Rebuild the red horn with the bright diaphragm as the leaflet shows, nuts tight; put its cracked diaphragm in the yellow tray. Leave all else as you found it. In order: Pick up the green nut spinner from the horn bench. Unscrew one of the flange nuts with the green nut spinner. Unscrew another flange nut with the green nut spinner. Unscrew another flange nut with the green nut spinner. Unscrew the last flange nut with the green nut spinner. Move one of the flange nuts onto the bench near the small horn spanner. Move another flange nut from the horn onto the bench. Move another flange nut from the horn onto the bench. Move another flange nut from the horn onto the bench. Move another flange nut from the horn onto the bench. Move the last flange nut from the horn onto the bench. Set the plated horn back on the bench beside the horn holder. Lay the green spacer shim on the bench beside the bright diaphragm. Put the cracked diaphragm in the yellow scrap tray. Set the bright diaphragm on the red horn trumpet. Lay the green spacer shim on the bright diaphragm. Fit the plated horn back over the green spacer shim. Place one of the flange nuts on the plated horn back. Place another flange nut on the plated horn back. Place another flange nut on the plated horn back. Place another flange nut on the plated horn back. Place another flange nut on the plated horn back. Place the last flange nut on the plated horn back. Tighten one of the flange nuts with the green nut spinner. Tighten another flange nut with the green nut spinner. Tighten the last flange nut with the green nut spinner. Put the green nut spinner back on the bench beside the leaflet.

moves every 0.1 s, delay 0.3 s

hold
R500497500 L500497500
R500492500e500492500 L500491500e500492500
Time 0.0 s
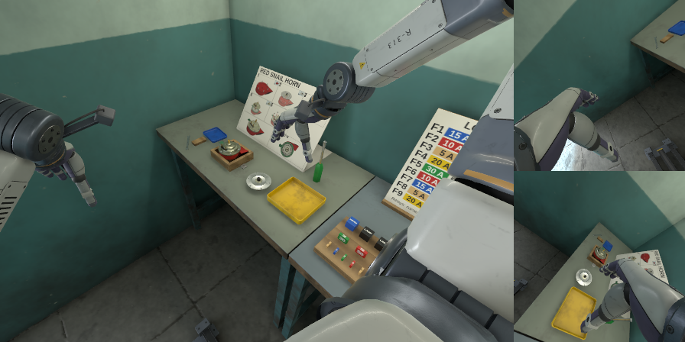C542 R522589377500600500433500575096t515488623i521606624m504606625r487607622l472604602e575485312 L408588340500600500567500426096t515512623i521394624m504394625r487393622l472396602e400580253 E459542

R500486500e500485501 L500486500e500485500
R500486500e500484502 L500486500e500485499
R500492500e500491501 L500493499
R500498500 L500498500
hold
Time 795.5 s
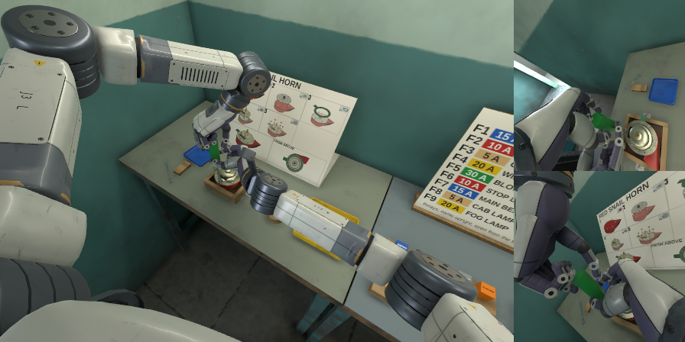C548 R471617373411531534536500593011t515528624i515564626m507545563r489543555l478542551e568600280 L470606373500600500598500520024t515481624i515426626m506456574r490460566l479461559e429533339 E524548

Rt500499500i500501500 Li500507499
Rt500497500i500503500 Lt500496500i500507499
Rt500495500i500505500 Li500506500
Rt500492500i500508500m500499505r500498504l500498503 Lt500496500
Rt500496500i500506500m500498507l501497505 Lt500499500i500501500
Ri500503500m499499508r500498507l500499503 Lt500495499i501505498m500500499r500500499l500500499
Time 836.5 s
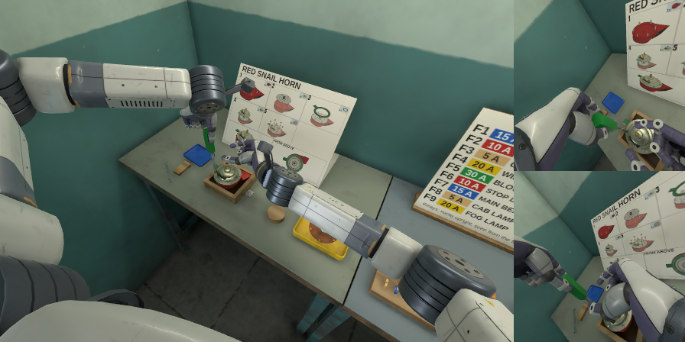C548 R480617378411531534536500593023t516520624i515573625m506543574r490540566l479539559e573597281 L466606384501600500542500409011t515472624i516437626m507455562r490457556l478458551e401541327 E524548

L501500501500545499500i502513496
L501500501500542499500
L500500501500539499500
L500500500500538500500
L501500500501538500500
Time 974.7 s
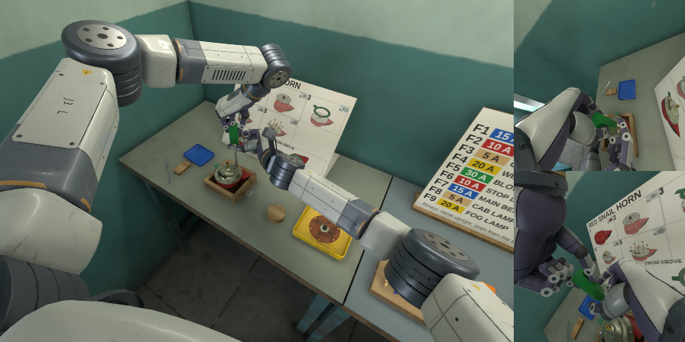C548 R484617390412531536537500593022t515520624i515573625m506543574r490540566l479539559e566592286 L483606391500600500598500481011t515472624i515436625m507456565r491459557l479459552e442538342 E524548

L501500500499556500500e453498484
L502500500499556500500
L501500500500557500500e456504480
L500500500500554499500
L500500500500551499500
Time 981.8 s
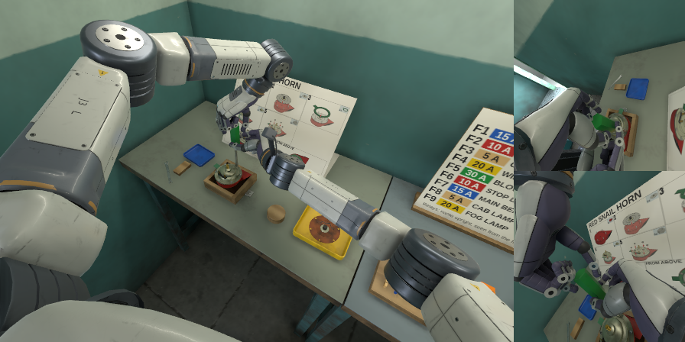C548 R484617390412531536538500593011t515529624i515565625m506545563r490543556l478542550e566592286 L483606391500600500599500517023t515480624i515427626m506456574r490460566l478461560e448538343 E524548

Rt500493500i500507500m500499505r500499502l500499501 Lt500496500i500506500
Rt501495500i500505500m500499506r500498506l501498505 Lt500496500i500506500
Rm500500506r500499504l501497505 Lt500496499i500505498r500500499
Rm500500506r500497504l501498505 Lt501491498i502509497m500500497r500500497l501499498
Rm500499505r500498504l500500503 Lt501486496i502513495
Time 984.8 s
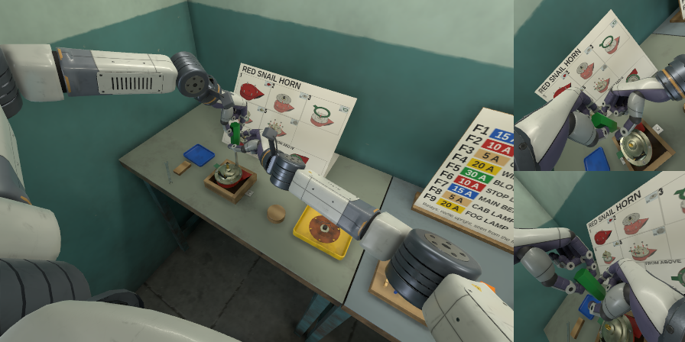C547 R484617390412531536538500593023t515521624i515573625m506543574r490540566l478539560e567592286 L484606391499600500426500432012t515472624i516437625m506455564r490458556l478458551e402537327 E524548

R500500499 L500500499500549500500
L501500499500553500500
L500500499500556500500
L500500498500557500500
L500500498500556500500e560497521
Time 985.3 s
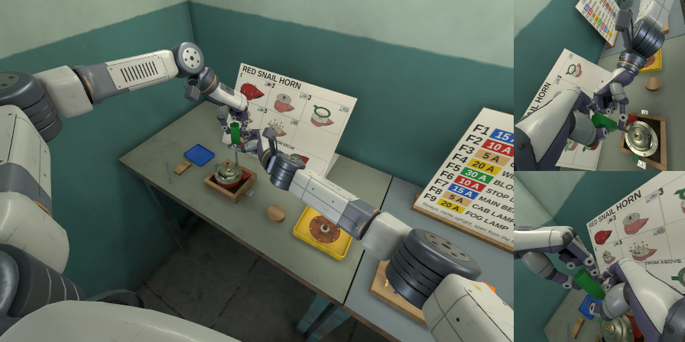C547 R484617390412531536538500593023t515521624i515573625m506543574r490540566l478539560e567592286 L484606390499600500400499497012t515472624i516437625m506455564r490458556l478458551e408551332 E524548

L500500499500539500500
L500499500500517501500
hold
hold
hold
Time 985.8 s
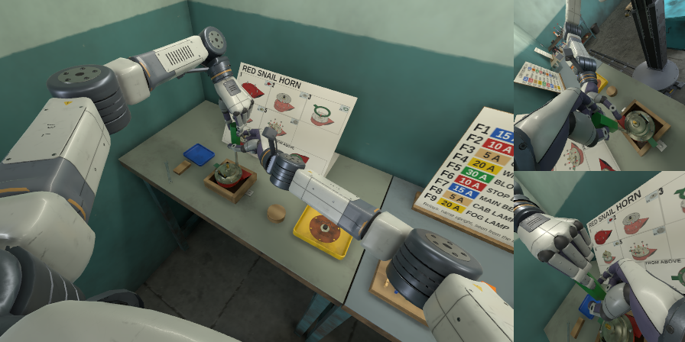C548 R484616390412531536537500593023t515520624i515573625m506543574r490540566l478539560e567592286 L484606389501600500436501577011t515472624i516436625m506455564r490458556l478458551e431553341 E524548

hold
Rt500503500i500497500 Lt501489497i501511497m500500499r500499500
Rt500504500i500495500 Lt501495499i501505499
Rt500504500 Lt500501500i500499500m500500501r500501500
Rt500504500i500495500 L499500500t500503500i500498500m500500501r500501500
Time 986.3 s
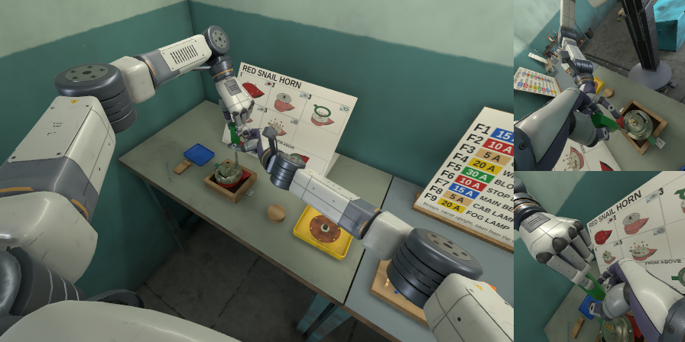C548 R484616390412531536537500593023t515521624i515573625m506543574r490540566l478539560e567592286 L484606389500600500439500579011t515472624i516436625m506455564r490458556l478458551e433552342 E524548

Ri500495500 Lt500505500i500496500
Rt500503500i500495500 Lt500508500i500491500m500500502r500500503l501502502
Rt499503500i500495500 Lt500505500i500492500m500501507r500501503l500501503
Rt499500500i500498500 Li500495500m500502508r500501507l501502506
Rt500505499i501494498m500500499r500500499l501500499 Lm500501507l500501504
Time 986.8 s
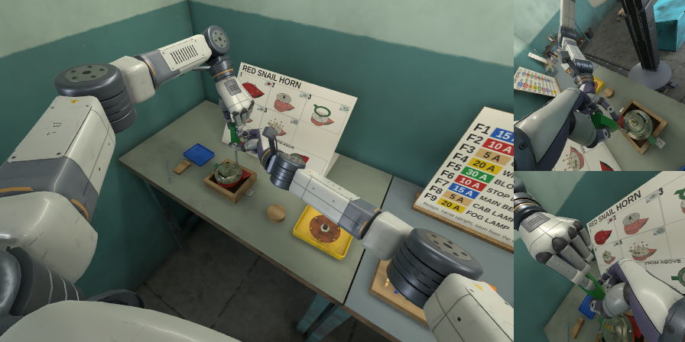C548 R484616390412531536538500593014t516526624i515567626m506543574r490540566l478539560e567592286 L484606389500600500439500579016t515475624i515434626m506455564r490458556l478458551e433552342 E524548

Rt501510497i501489496m500500497r500500497l501500497
Rt501513497i501488496 Lr500500502l500500502
Rm500500497r500500497l501500497 Lm500500501r500500502
Rt501513497i502489497m500500497r500500497l501500498
Rm500500497l500500498 L500500501500492500500r500500502l500500501
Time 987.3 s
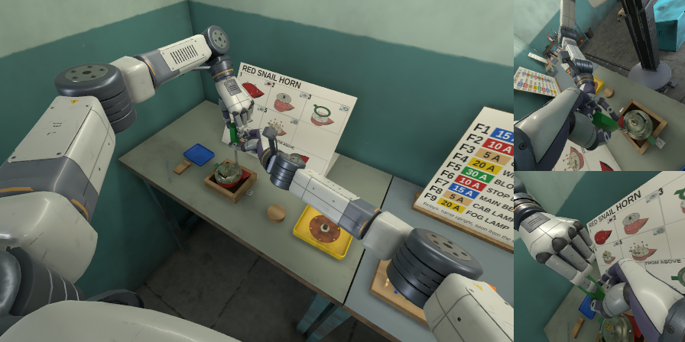C548 R484616390412531536537500593012t515527624i515563625m507543573r490540565l479539558e567592286 L484606389500600500439500579024t515480624i516426626m506457573r490460563l478460557e433552342 E524548

Rm500500497r500500497l500500498 L500500501500482500500
L499500501500467500500e463498490
Rm500500497r500501497l500501498 L499500501501453500500l501501501
R499500500 L498500501501445500500
R499500501m500500497l500501498 L499499501500444499500e450492476
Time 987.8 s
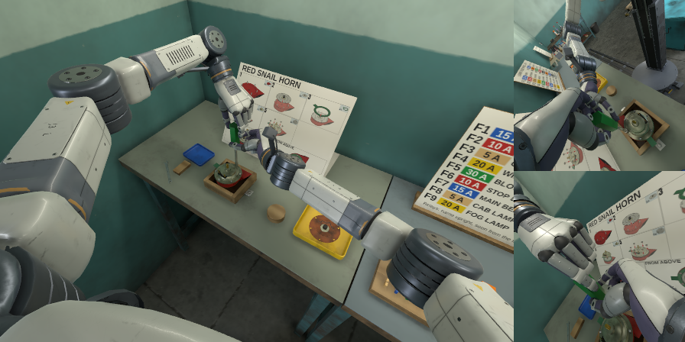C548 R484616390412531536537500593011t515527624i516563625m507544568r490540560l479540555e567592286 L484606390500600500430500571024t515480624i516426626m506457574r491460566l478460559e429553341 E524548

Rm500501498r499501499 L500499501500448499500
Re499499499 L501499501501453499500e471485482
L501500500501457499500
Rm500501499r500501499l500501499 L500500500501459499500
L500500501500461499500
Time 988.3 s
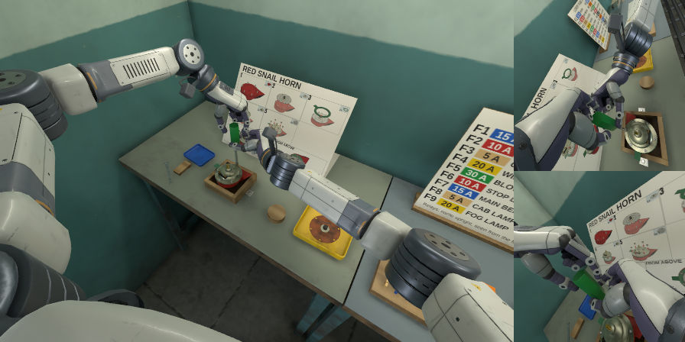C547 R484617390412531536538500593011t515527624i516563625m507544564r490541557l478541552e567592286 L483606391499600499401499490024t515480624i516426626m506457574r491460566l479461560e406550331 E524548

L500500501500462500500e500488499
L500500501500462500500
L500500501500460500500e508491505
L500500501500458500500
L500500501500452500500
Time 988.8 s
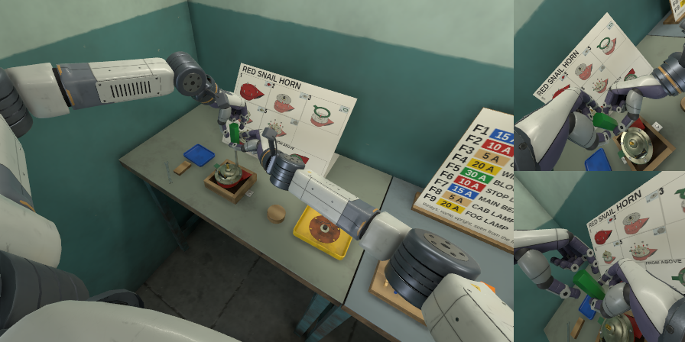C547 R484617390412531536537500593012t515527624i516563625m507545563r490542556l478542551e567592286 L483606391500600500432500427024t515480624i516426626m506457574r491460566l479461560e400544326 E524548

L500500501500446500500e534495520
L500500501500443500500
L500500500500442501500e548496522
L500500500500442501500
L500500500500443501500
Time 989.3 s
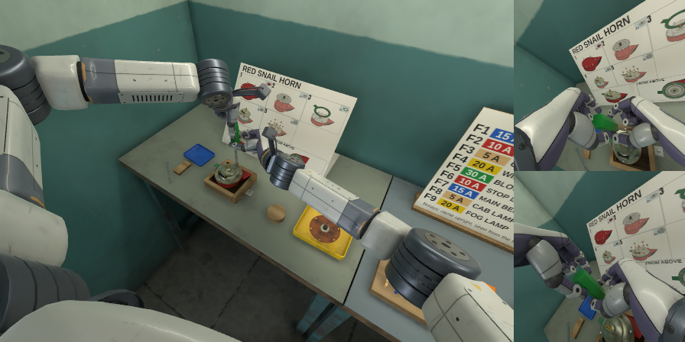C548 R484617390412531536538500593012t515527624i516563625m507545563r490542556l478542551e567592286 L483606391501600500505500400024t515480624i516426626m506457574r491460566l479461560e409541332 E524548

L500501499499443500500e547506513
L500502498499442500500e548500510
L500501499499443501500e549490506
L501499499499449501500e543490503
L501498500500470500500
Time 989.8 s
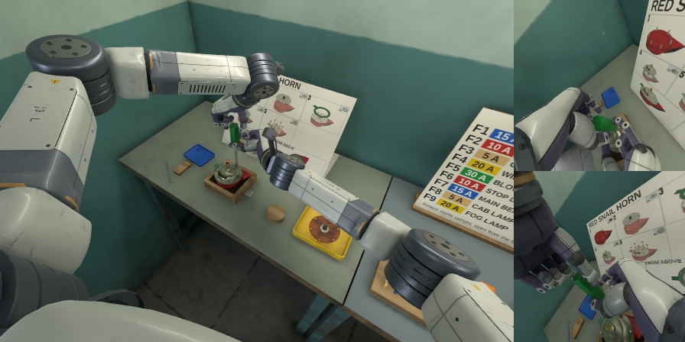C548 R484617390412531536538500593012t515527624i516563625m507545563r490542556l478542551e566592286 L483606391501600501588500452024t515480624i516426626m506457574r491460566l479461560e432542341 E524548

hold
hold
hold
Rt501511497i501489497r500501500 L500500500500500500500t500498500i499503500
Rt501505499i501495499 L501500500t500495500i499506500
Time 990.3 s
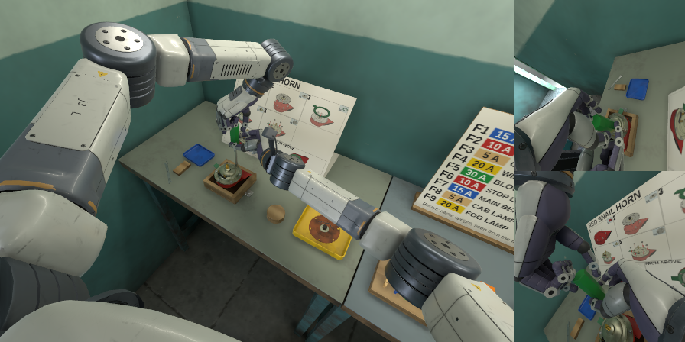C548 R484617390412531536538500593012t516527624i516563625m507545563r490542556l478542551e566592286 L483606391500600500599500517024t515480624i516426626m506457574r491460566l479461560e447539343 E524548

Rt500499500i500501500r500499500 Li500506500
Rt500497500i500502500r500499500 Lt500496500i500507500
Rt500495500i500504500 Lt500496500i500507500
Rt500493500i500508500m500499504r500499502l500499501 Lt500496500i500507500
Rt500496500m500499506r500499506l501498505 Lt500496500i501507500
